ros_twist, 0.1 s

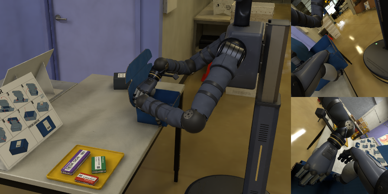R 454 188 869, 18 10 -98, 22 97 14, 48, tips 15 15 124, 21 78 125, 4 78 125, -13 79 122, -27 81 109. L 374 170 775, -4 -22 -97, 18 96 -22, 7, tips 16 -41 123, 21 -63 125, 4 -61 124, -12 -59 121, -28 -61 109. Base. Camera -48 1661 1572, 30 -87 -39, -95 -32 1

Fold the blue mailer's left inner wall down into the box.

right_twist: {linear: {x: 0.000, y: 0.000, z: 0.000}, angular: {x: 0.00, y: 0.00, z: 0.00}}
right_gripper: {position: 0.048}
right_thumb: {thumb_x: 0.000, thumb_y: 0.000, thumb_z: 0.000}
right_index: {index_x: 0.000, index_y: 0.000, index_z: 0.000}
right_middle: {middle_x: 0.000, middle_y: 0.000, middle_z: 0.000}
right_ring: {ring_x: 0.000, ring_y: 0.000, ring_z: 0.000}
right_little: {little_x: 0.000, little_y: 0.000, little_z: 0.000}
left_twist: {linear: {x: 0.008, y: -0.004, z: -0.001}, angular: {x: 0.19, y: -0.05, z: 0.00}}
left_gripper: {position: 0.000}
left_thumb: {thumb_x: 0.000, thumb_y: 0.000, thumb_z: 0.000}
left_index: {index_x: 0.000, index_y: 0.000, index_z: 0.000}
left_middle: {middle_x: 0.000, middle_y: 0.000, middle_z: 0.000}
left_ring: {ring_x: 0.000, ring_y: 0.000, ring_z: 0.000}
left_little: {little_x: 0.000, little_y: 0.000, little_z: 0.000}
cmd_vel: {linear: {x: 0.000, y: 0.000}, angular: {z: 0.00}}
